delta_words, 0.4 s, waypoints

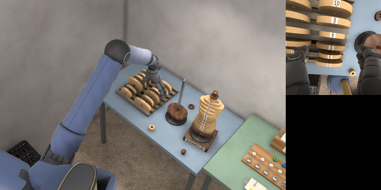R 171 1507 1468, 11 99 5, 78 -5 -63, 152, tips 0 -91 177, 15 89 178, -15 89 178. Base. Camera 1645, 5 73 68, 100 -7 0

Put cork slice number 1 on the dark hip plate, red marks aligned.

R right 4 down 7 away 9 tipnear 3 ccw 1 tipleft 6t500499499i500500500m500500500 B500500500
